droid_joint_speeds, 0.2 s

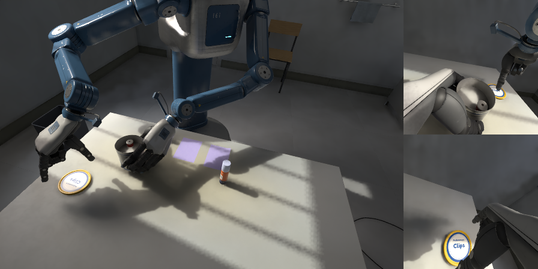R joints -39 64 32 109 30 -81 85, 462 -809 93, 2 -1 -100, 23 -97 1, 94, tips 21 -12 176, 21 145 177, 9 62 106, -14 57 94, -30 55 84. L joints 50 -17 -90 70 25 -31 87, 471 -584 75, -34 -66 -68, -86 50 -6, 97, tips 21 -14 177, 30 -134 180, 5 -129 178, -17 -129 173, -39 -131 153. Torso joints 345. Camera 1118 -658 717, -64 40 -66, 48 88 6

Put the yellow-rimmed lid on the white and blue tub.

[0.09, -0.02, -0.22, -0.15, -0.09, 0.14, 0.06, 0.31, 0.000, 0.000, 0.000, 0.000, 0.000, 0.000, 0.000, 0.000, 0.000, 0.000, 0.000, 0.000, 0.000, 0.000, 0.000, -0.01, -0.05, -0.04, -0.19, 0.30, 0.11, -0.09, 0.40, 0.000, 0.000, 0.000, 0.000, 0.000, 0.000, 0.000, 0.000, 0.000, 0.000, 0.000, 0.000, 0.000, 0.000, 0.000, 0.000]
